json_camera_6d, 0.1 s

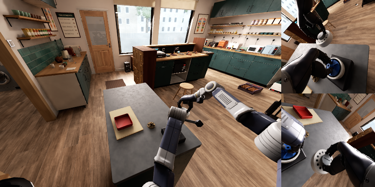R 305 112 698, 0 84 54, -71 -38 60, 33, tips 14 22 124, 24 71 125, 6 69 125, -10 43 56, -22 41 51. L 219 217 632, 0 84 54, -39 49 -77, 7, tips 15 -35 124, 24 -57 125, 6 -56 126, -10 -43 56, -22 -42 51. Base. Camera 1489, 0 -84 -54
{"right": {"position": [0.305, 0.112, 0.698], "rotation": [-0.709, 0.385, -0.591, -0.705, -0.382, 0.597], "gripper": 0.033, "thumb": [0.014, 0.022, 0.124], "index": [0.024, 0.071, 0.125], "middle": [0.006, 0.069, 0.125], "ring": [-0.010, 0.043, 0.056], "little": [-0.022, 0.041, 0.051]}, "left": {"position": [0.219, 0.217, 0.632], "rotation": [0.919, 0.215, -0.330, -0.394, 0.495, -0.774], "gripper": 0.007, "thumb": [0.015, -0.035, 0.124], "index": [0.024, -0.057, 0.125], "middle": [0.006, -0.056, 0.126], "ring": [-0.010, -0.043, 0.056], "little": [-0.022, -0.042, 0.051]}, "base": [0.000, 0.000, 0.000]}

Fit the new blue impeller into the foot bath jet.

{"right": {"position": [0.305, 0.112, 0.698], "rotation": [-0.709, 0.385, -0.591, -0.705, -0.382, 0.597], "gripper": 0.018, "thumb": [0.017, 0.050, 0.116], "index": [0.022, 0.055, 0.121], "middle": [0.006, 0.057, 0.121], "ring": [-0.010, 0.044, 0.056], "little": [-0.021, 0.041, 0.051]}, "left": {"position": [0.219, 0.227, 0.638], "rotation": [0.919, 0.215, -0.330, -0.394, 0.495, -0.774], "gripper": 0.000, "thumb": [0.015, -0.043, 0.122], "index": [0.023, -0.053, 0.124], "middle": [0.006, -0.051, 0.124], "ring": [-0.010, -0.043, 0.056], "little": [-0.021, -0.041, 0.051]}, "base": [0.000, 0.000, 0.000]}
